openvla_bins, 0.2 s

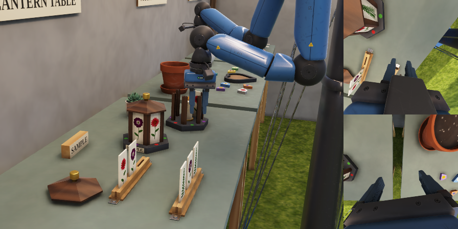R 121 -264 1901, -8 93 35, 5 -35 94, 94. L 83 -17 1280, -4 95 31, 100 3 3, 28. Base. Camera 538, 4 -95 -30

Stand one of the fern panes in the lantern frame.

128 128 128 128 128 128 255 125 142 92 127 149 134 77 128 128 128
